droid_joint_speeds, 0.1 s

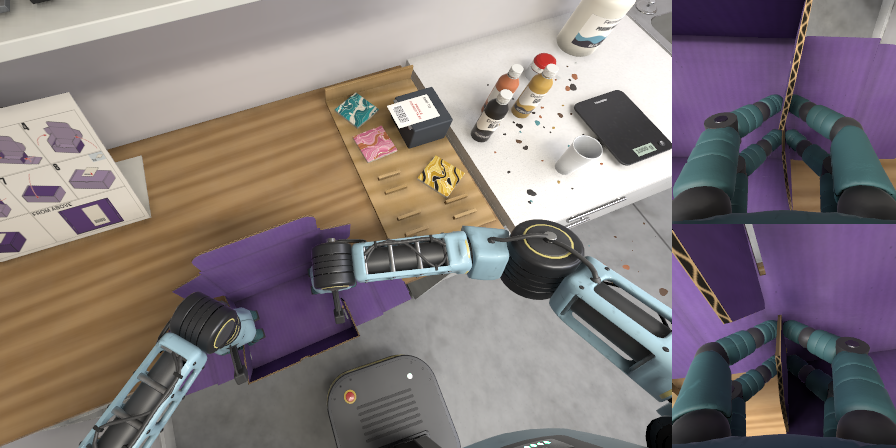R joints 68 -5 -91 72 61 -84 -5, 437 102 917, 13 -2 -99, 12 99 -1, 0, tips 19 -10 128, 19 6 127, -19 8 128, -19 -7 128. L joints 40 74 -59 120 71 -82 -40, 377 307 936, 0 0 -100, -11 99 0, 0, tips 19 8 131, 19 -8 132, -19 -7 131, -19 8 131. Torso joints 786. Base. Camera 276 148 1638, 37 -12 -92, -29 -96 1

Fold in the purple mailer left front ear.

[0.00, -0.01, 0.00, -0.03, 0.00, 0.00, -0.01, 1.00, 0.000, 0.000, 0.000, 0.000, 0.000, 0.000, 0.000, 0.000, 0.000, 0.000, 0.000, 0.000, -0.05, -0.18, -0.07, -0.13, -0.15, 0.04, 0.03, 1.00, 0.000, 0.000, 0.000, 0.000, -0.002, 0.010, 0.000, 0.000, 0.000, 0.000, 0.000, 0.000, 0.000, 0.000, 0.000, 0.00]
